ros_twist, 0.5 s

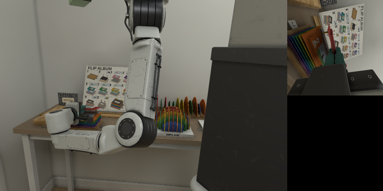R 643 161 80, 82 -56 -12, 10 -7 99, 7. Base. Camera -215 325 372, 83 -50 -25, -51 -86 4

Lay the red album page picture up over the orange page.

twist: {linear: {x: 0.001, y: 0.000, z: -0.022}, angular: {x: 0.00, y: 0.00, z: 0.00}}
gripper: {position: 0.000}
cmd_vel: {linear: {x: 0.000, y: 0.000}, angular: {z: 0.000}}
